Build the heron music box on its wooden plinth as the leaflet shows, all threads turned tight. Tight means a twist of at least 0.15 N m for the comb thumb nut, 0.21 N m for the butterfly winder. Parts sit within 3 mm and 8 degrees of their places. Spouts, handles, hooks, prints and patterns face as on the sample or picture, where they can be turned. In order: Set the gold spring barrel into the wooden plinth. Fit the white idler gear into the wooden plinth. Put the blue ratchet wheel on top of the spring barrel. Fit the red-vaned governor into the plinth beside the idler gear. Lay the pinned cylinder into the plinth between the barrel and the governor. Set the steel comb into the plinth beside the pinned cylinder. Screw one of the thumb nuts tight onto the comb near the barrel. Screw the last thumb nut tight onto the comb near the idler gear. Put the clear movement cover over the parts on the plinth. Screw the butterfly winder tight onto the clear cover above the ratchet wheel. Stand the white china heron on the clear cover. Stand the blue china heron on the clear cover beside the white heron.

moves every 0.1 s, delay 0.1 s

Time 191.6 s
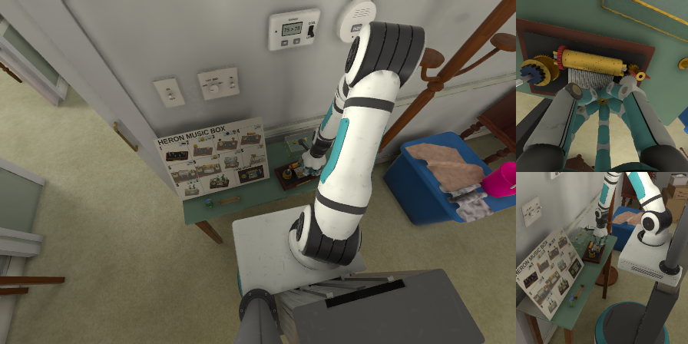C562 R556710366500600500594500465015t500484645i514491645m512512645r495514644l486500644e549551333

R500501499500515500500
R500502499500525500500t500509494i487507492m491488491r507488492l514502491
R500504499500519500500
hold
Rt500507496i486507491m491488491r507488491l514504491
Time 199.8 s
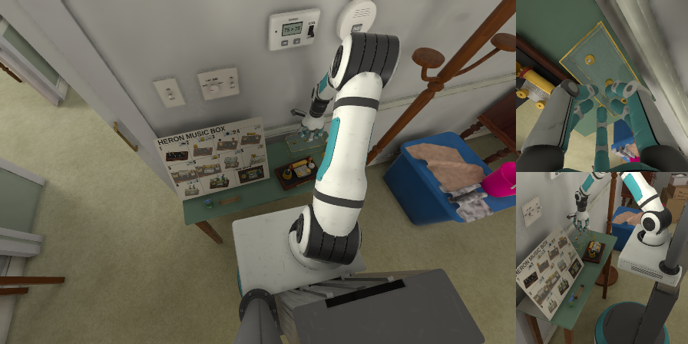C563 R558696409500600499596500527029t500477647i521493646m513518646r487518647l478493647e546558339

R501507505501496500500
R500506502
hold
R500500499
hold
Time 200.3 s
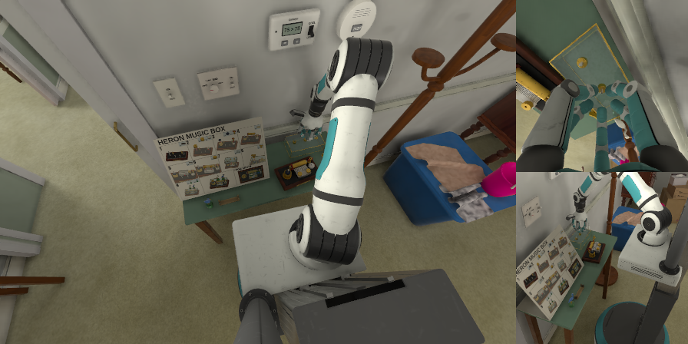C563 R558699412500600500595500532029t500477647i521493646m513518646r487518647l478493647e546562342

hold
R500508499
R499516499
R499519499
R500516500
R501511499
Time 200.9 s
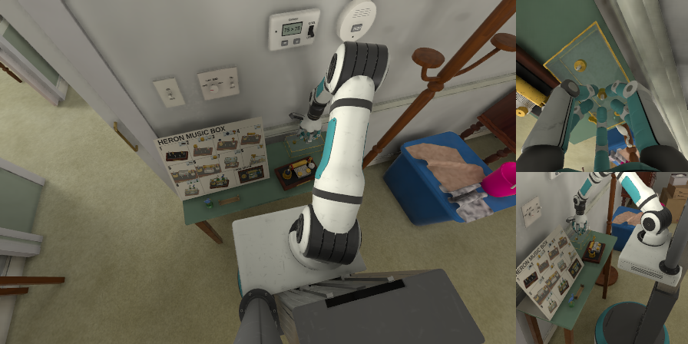C563 R558704411500600500595500532029t500477647i521493646m513518646r487518647l478493647e547566345

R500505499
R500502499
hold
Rr500501500
Rt500502500i499500500m499499500r501499500l501501500
Rt500505500i496501500m497497500r503496500l505502500
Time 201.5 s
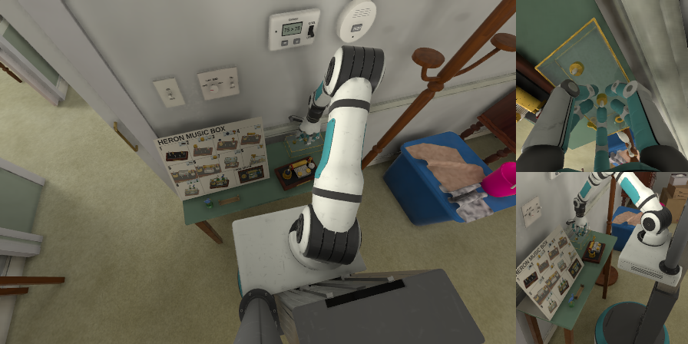C563 R558708412500600500595500532029t500477647i521493646m513518646r487518647l478493647e547568346

hold
Rt500505500i496502500m497496500r503496500l505501500
Rt500505500i495502500m497496500r503496500l505501500
Rt500505500m498496500r503496500l505501500
Rt500505500i495501500m497496500r503496500l505502500
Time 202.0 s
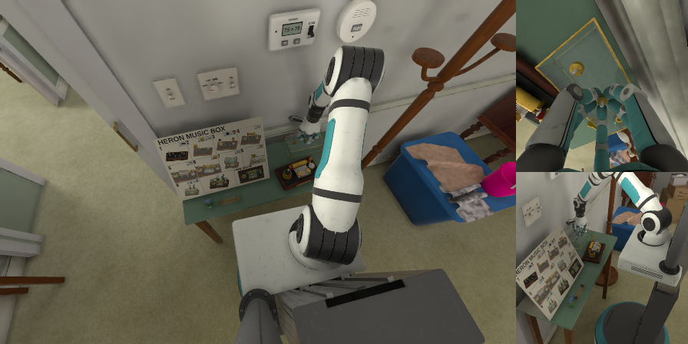C562 R558708412500600500595500532016t500484647i516495647m510514647r491513647l485495647e547568346

Rt500500499i497501500m497496500r501500500l501501500
R500500499t500504497i495501497m497496497r503496497l505502497
Rt500509495i488504493m493490493r508489493l512504493
Rt500515492i482506488m490485488r512484488l519506488
Rt500513493i484505490m491486490r511485489l517505489
hold
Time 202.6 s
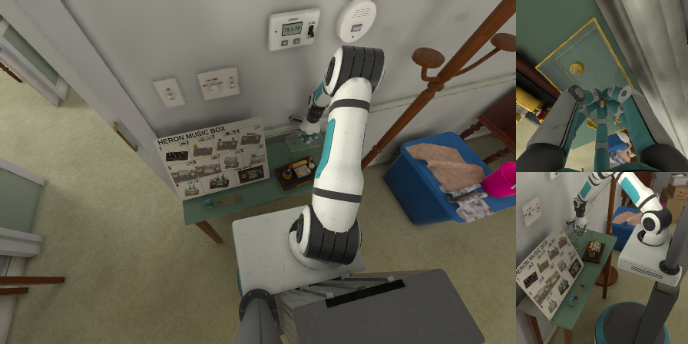C563 R558708411500600500595500532011t500486646i514496646m508512646r492511647l487496646e547568346

Rl516505490
Rm490487490r510486490
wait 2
R500492499i483506489m490486489r510485489l517505489
R500483498500499500500
R501472494500494500500t500514492i482506488m489485488r511484488l518505488
R502464489500487500500
R502462482500479500500r512484487
R502465476500472500500
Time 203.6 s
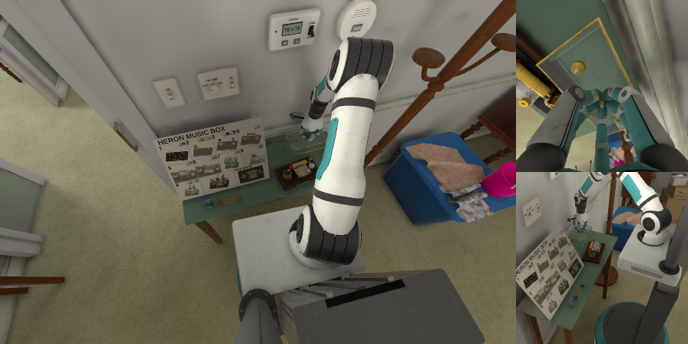C563 R558698409500600500591500541011t500486646i513496646m508512646r492511647l487496646e546560341

R503470473500468500500
R503475473500467500500
R502479475499467500500
R501481477499467500500
R500484480500467500500
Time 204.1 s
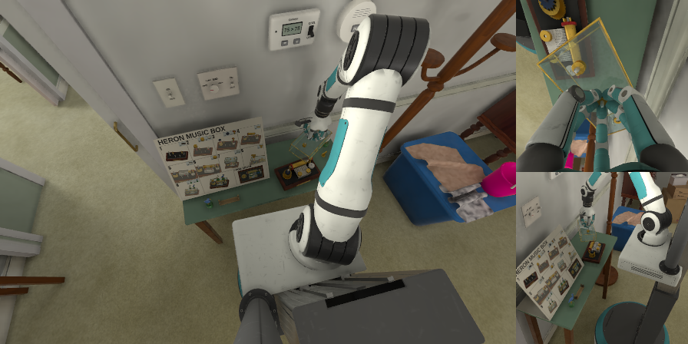C562 R559684396500600500554500584011t500486646i513496646m508512646r492511646l487495646e546546328

R499486483500467500500
R498488488500467500500
R498490491500467500500
R496493494500467500500
R495494497500467500500
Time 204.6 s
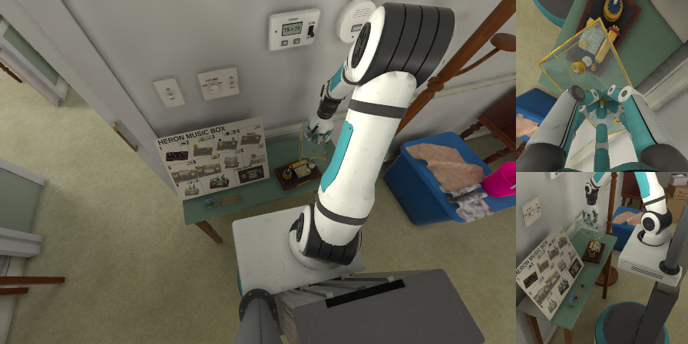C562 R559677388500600501495499600011t500486646i513496646m508512646r492511646l487495646e544540320

R494496501499467500500i481505488m490484489l518507488
R493498503499467500500
R493499502500467500500
R493498500501467500500
R493497496501467500500
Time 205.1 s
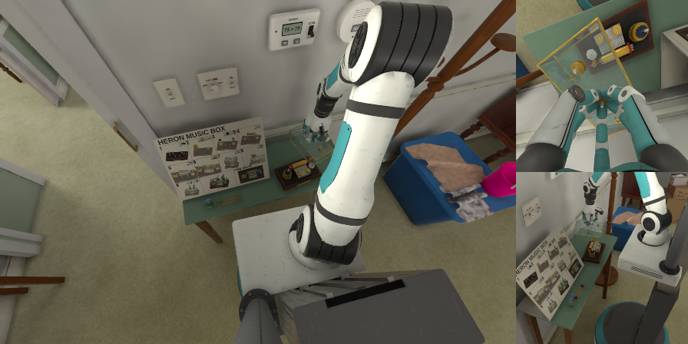C562 R555676389500600499442500582011t500486646i513496646m508511646r492511646l487496646e543539320

R492497493500467500500
R492497489500468500500
R492496486500468500500
R493495481500467500500
R493495477500467500500
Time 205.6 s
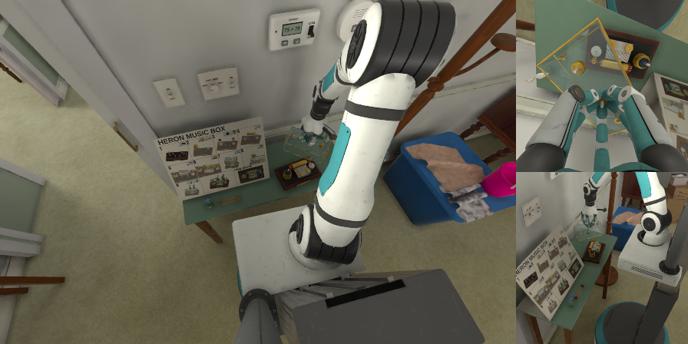C562 R551675385500600500404500527011t500486646i513496646m508511646r492511646l487496646e541537317

R493497473500467500500
R492499472500468500500
R493504475500472500500
R495509480500477500500
R497513488500486500500
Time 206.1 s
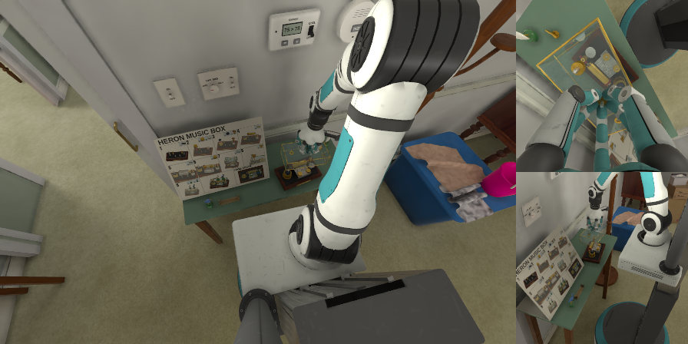C562 R547676372500600500405500469011t500486646i513496646m508511646r492511646l487496646e539533309

R499513495500494500500
R501510498
R501505499
hold
hold
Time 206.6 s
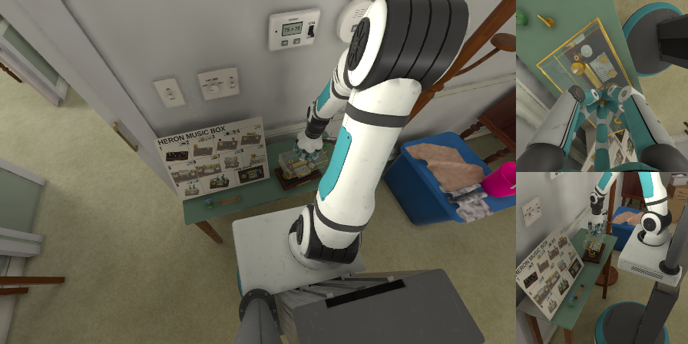C562 R546682368500600500410500456011t500486646i513496646m508511646r492511646l487496646e539534312

hold
R500505500500498500500
R500512500500497500500
R500516500
R501518499
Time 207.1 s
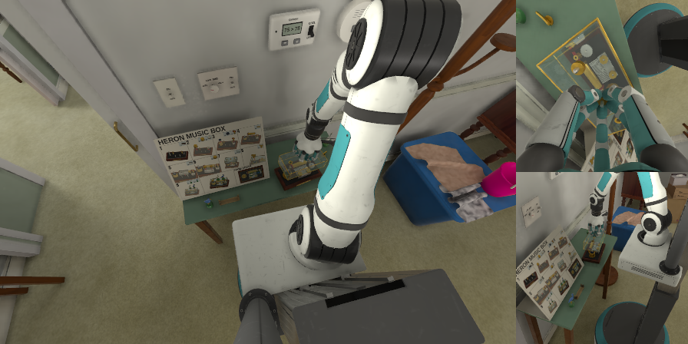C562 R546685369500600500411500454011t500486646i513496646m508511646r492511646l487496646e539536315

R501518499
R501517499m490484488r511483488l519505488
R500514499
R500511499
R500508499
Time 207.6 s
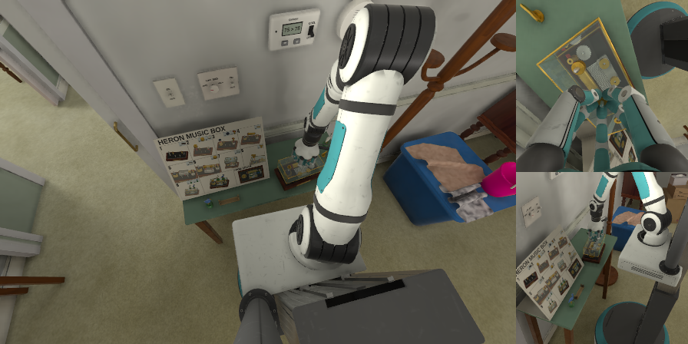C562 R546695369500600500411500454011t500486646i513496646m508511646r492510646l487495646e540541323

R501506499
R501505499
R500504499
R500503499
R500503499
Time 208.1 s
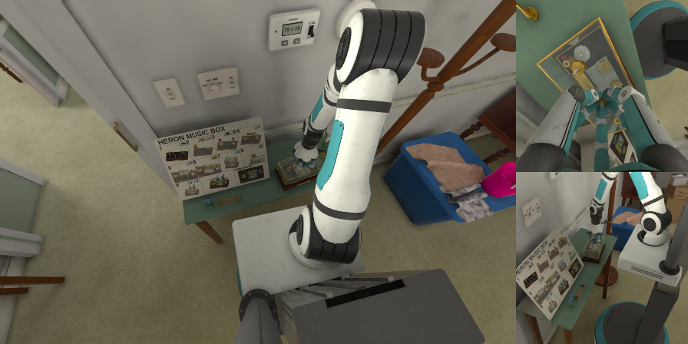C562 R546699369500600500411500454011t500486646i513496646m508511646r492510646l487495646e541544326

R501503499
R501503499
R500503499
R500505499
hold
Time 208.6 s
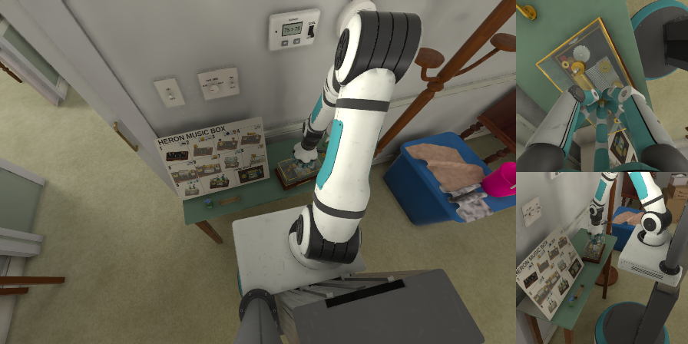C562 R546701369500600501411501454011t500486646i513496646m508511646r492510646l487495646e541545328

hold
R501502499
R501500499i481504488r512484488l518507488
R501499499
R500497498
R500496498500498500500
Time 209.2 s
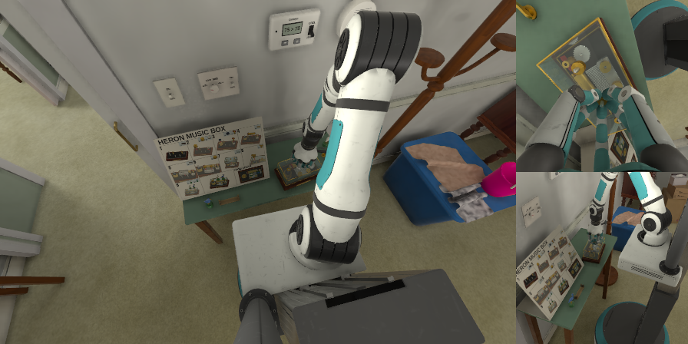C562 R546701369500600500411500454011t500486646i513496646m508511646r492511646l487496646e541545328

R500496498500497500500
hold
hold
hold
R500499500
R500499501
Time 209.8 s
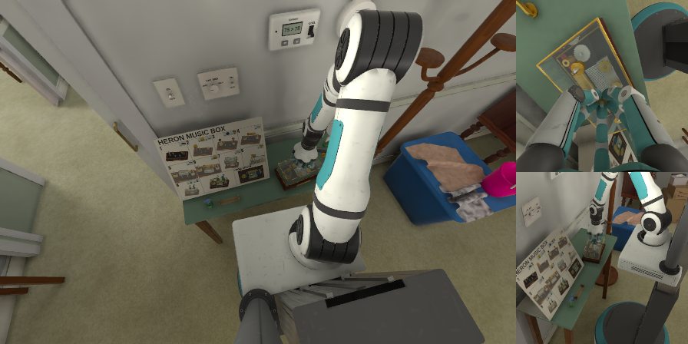C562 R546700369500600500412500452011t500486646i513495646m508511646r492511646l487496646e541544327

R500500500500501500500
R501501499
R501501499500501500500
hold
hold
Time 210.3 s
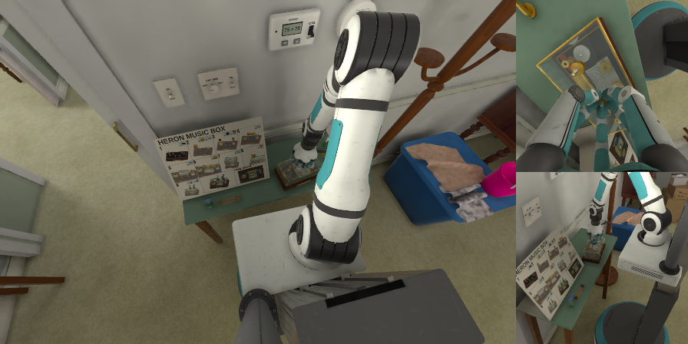C562 R546701369500600500412500453011t500486646i513496646m508511646r492511646l487496646e541545328

R500499499
R500500499
Ri482505488l519506487
hold
hold
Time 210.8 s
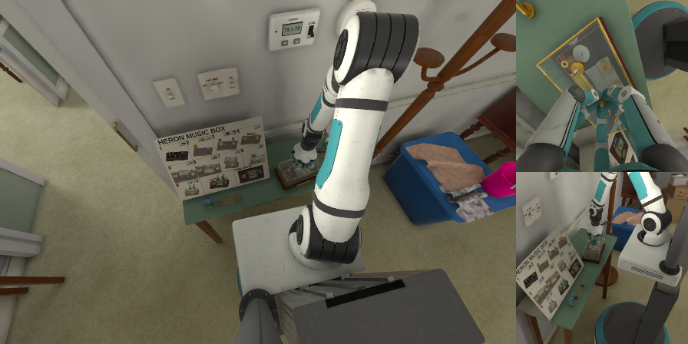C562 R546702369500600500412500453011t500486646i513496646m508511646r492511646l487496646e541546328

R501500499
R501501499
hold
R500500500
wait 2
Rt500510494i486504491m492488491r508487491l514504491
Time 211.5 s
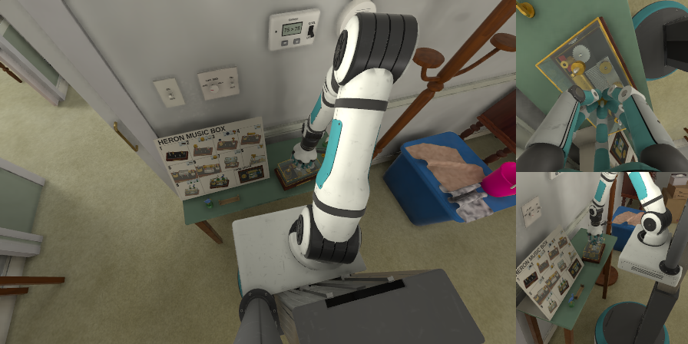C562 R546702369500600500412500453012t500486647i514495646m509512646r492511646l487495646e541546329

R500499499t500504498i495501497m497496497r503496497l505501497
Rt500499500i501500500m500501500r500501500l499500500
Rr500501500
R501498499t500499500m501500500
R501497499i500500499m500500499r499500500l499500500
Rt500497499i502499499m502502499r498502499l497499499
Rt500495499i504498499m502503499r497503499l496498499
Rt500497500m502503500l497499500
Ri502499501l497499501
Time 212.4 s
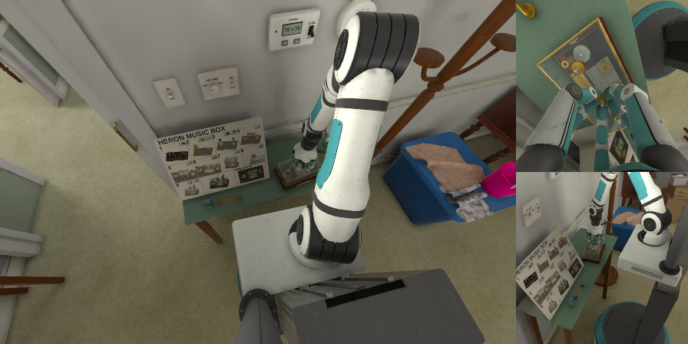C562 R546701369500600500412500453018t500483646i516495646m510514646r490513646l484495646e541545328

R500498500r499502501
R501492500
R504484501t500499500m500500501
R514480508500498501500
R525480517500497501500t500498500i502500500m501501501r499501500l498500500
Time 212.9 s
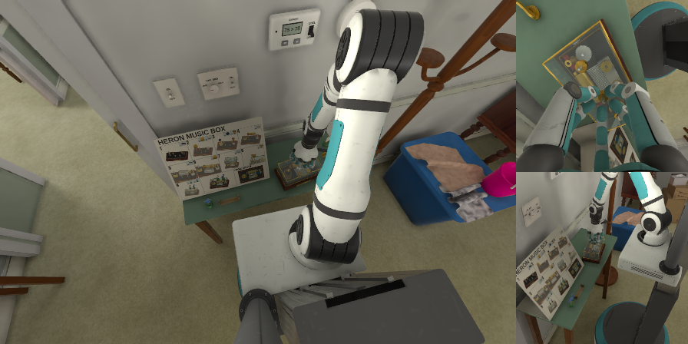C562 R546698369500600500412500453024t500480647i519494647m512516646r488516647l481493647e541543326

R536486526500496500500t500495500i505499500m503504500r497504500l495499500
R543493531500496500500t500492500i508497500m505507500r495507500l492498500
R546499532500496500500t500492500i507497500m505507500l492498500
R546503532500495499500t500495500i505498500
R543512530501495499500
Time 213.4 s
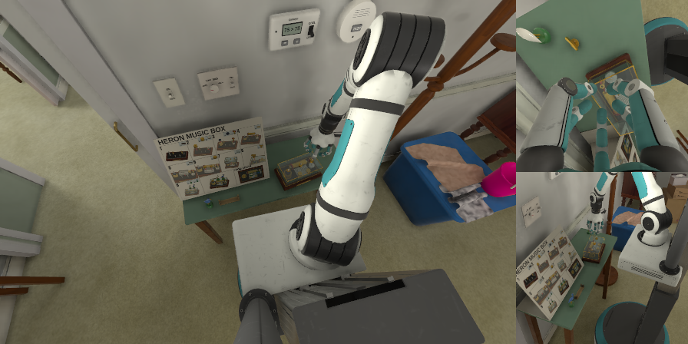C562 R565692384499600500415499447038t500473647i525492646m516522647r484522647l475492647e550546327

R539521527501496500500
R529530520
R519534513500498499500
R509529506
R502521501
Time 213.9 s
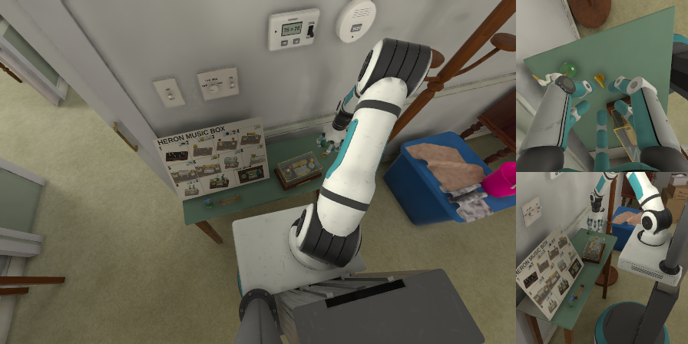C563 R583705396499600499419499441043t500471647i528491647m517524647r483523647l472491647e560562338

R499512499
R499506499
R500502500501500500500
hold
hold
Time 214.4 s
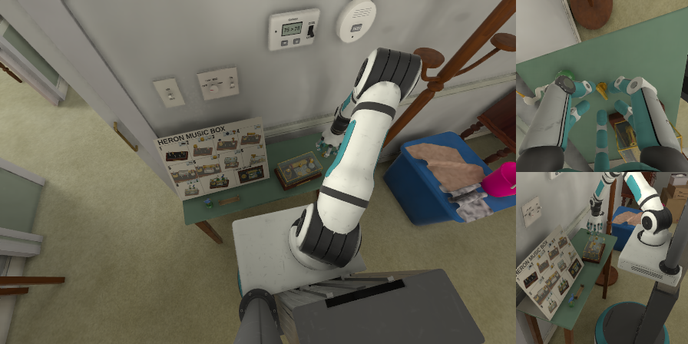C562 R584712397500600500419500441043t500471647i528491647m517524647r483523647l472491647e562567341

hold
R498505499
R497512499
R498516499
R500515499
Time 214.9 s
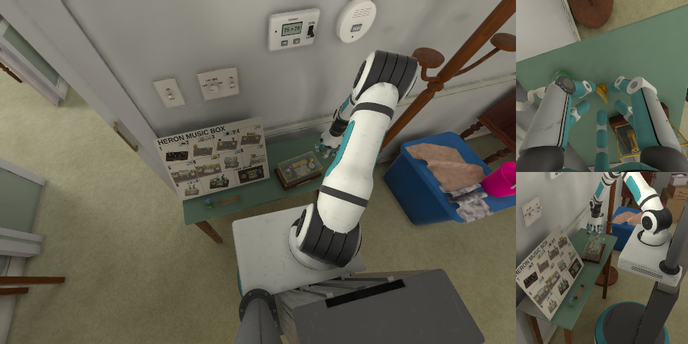C562 R583716397500600500419500441043t500471647i528491647m517524647r483523647l472491647e562569342

R500513499
R500511498
R499507499
R500503499
R500500500
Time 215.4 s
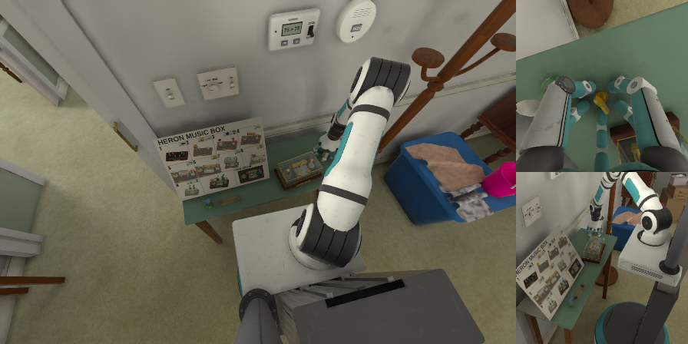C563 R583722397500600500419500441043t500471647i528491647m517524647r483523647l472491647e563574345

Rt500502500i499501500m499498500r502498500l502500500
Rt500505500i495502500m497495500r504496500l505501500
Rt500508500i492503500m495493500r505493500l508502500
Rt500510500i490503500m493491500r506491500l510503500
Rt500511500i489504500m493490500r507491500l511504500
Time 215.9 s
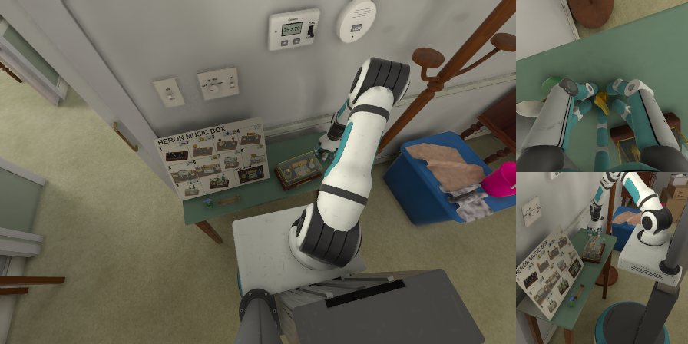C562 R584722397500600500419500441031t500477647i523493647m514519647r486519647l477492647e563574345

Rt500502499i496501498m497496498r503496498l504501498
Rt500506497i491503495m494492495r506492495l509503495
Rt500502500i498501500m498497500r502498500l502501500
Rt500500501i500500501m499500500r500499500l500500501
Rt500502499i498501499m497497498r503497498l502501499
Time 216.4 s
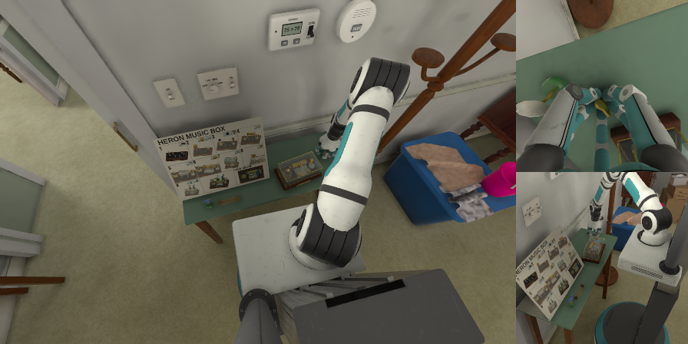C563 R584722397500600500419500441013t500484646i513496645m509511646r492511646l487496645e563574345

Rt500506496i492502495m494492494r506492494l508502495
Rt500507496i492503495m494492494r507492494l509503495
Ri493502496r506493495l506502497
Rt500505497l506502496
hold
hold
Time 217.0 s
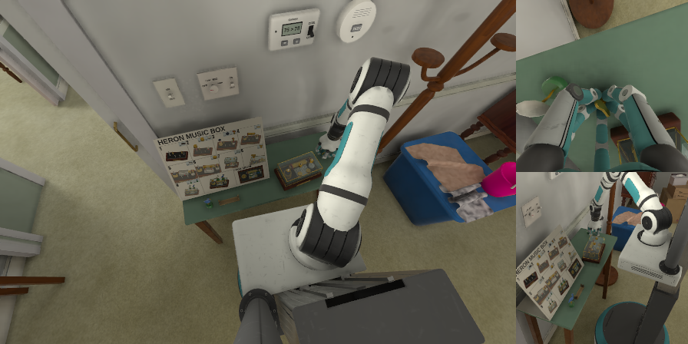C563 R584722397500600500419500441010t500485645i512496644m508510645r493510645l488496644e563574345

R499492499
R498483498
R492472494500497500500
R483465488499494500500
R476460484499492501500
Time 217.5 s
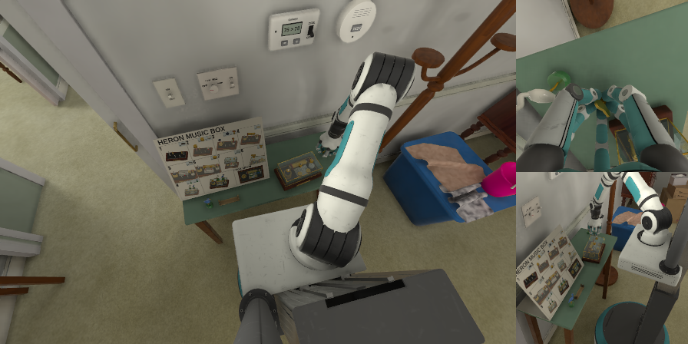C563 R582716396500600500420500440010t500485645i512496644m508510645r493510645l488496644e561569342

R470460482499489501500
R465463481498485501500
R460469481498480501500
R456482482498475502500
R454493481498472502500
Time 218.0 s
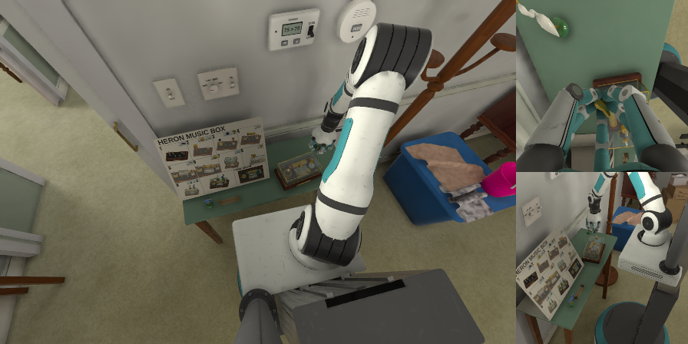C562 R568698388499600498434498425010t500485645i512496644m508510645r493510645l488496644e550550331

R455495476498478502500
R457491469498485502500
R460489464498492502500
R464490463499496502500
R471496468499498501500
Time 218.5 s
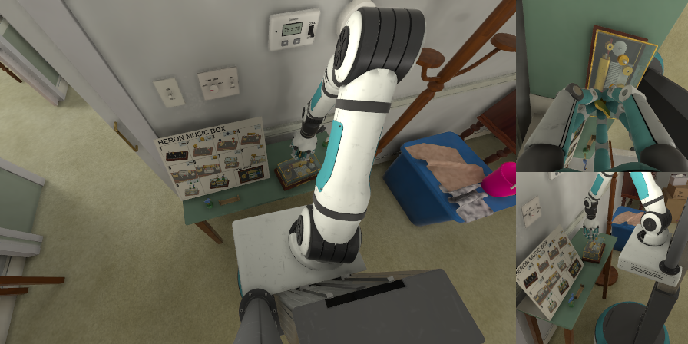C562 R544692375498600494468494405010t500485645i512496644m508510645r493510645l488496644e539542324

R479504475499499501500
R488512487r506493495l505502497
R496515495499500501500
R500511499
R502506499
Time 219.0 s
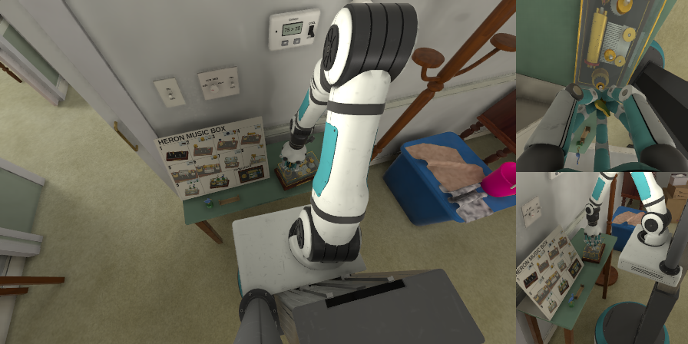C562 R531695362497600493471492405010t500485645i512496644m508510645r493510645l488496644e534541322

R501502499
R501500499
hold
hold
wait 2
R500501500
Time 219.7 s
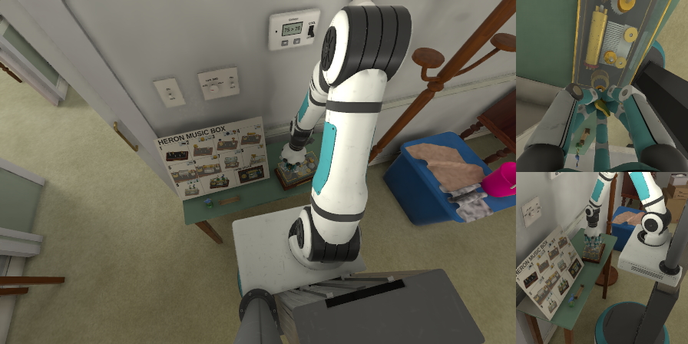C562 R531697362497600492471492405010t500485645i512496644m508510645r493510645l488496644e534542324

R500503500
R500504500499500500500
R500504499
R501504499
R501504499
